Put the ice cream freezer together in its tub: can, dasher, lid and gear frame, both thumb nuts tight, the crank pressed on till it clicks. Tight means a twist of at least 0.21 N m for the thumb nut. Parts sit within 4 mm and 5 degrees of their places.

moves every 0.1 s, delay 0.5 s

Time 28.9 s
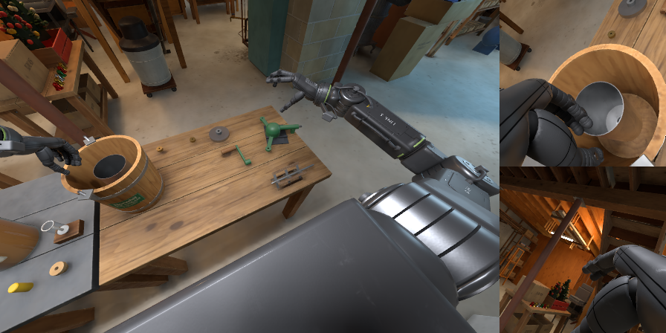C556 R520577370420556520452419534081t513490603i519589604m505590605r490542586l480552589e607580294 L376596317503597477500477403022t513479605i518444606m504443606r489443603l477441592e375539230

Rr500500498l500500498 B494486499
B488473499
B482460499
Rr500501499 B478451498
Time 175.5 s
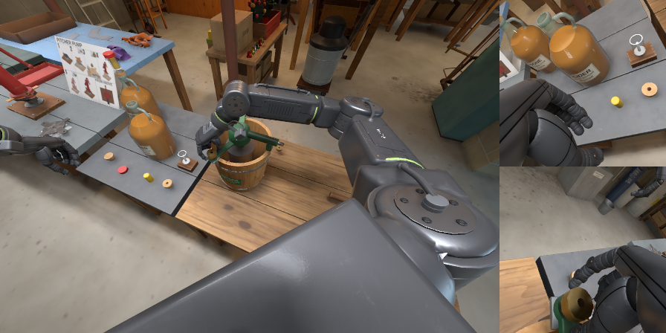C556 R468607336500600499402500480016t497518605i528555606m505538558r491535552l482534547e564571334 L376595317503597477500477403022t513479605i518444606m504443606r489443603l477441592e375538230

Rt512508499
Ri493489495
Rt513509497i493489495
Rt513510497i493489495
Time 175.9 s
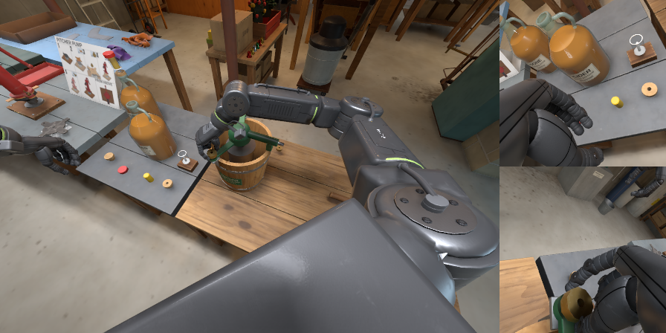C556 R468607336500600499402500480008t499524605i526552606m505538558r491535552l482534547e564571334 L376595317503597477500477403022t513479605i518444606m504443606r489443603l477441592e375538230

Rt513512497i495488496
Ri496487496
Rt511514497
Rt505498500i497501500
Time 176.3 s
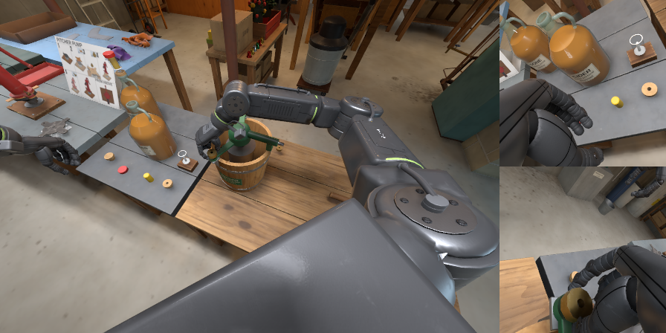C556 R468607336500600499402500480013t502521605i521554606m505538558r491535552l482534547e564571334 L376595317503597477500477403022t513479605i518444606m504443606r489443603l477441592e375538230

Rt504495500i499504500
Rt501495500i500504500
Rt497498500i505502500
Rt490501500i510499500
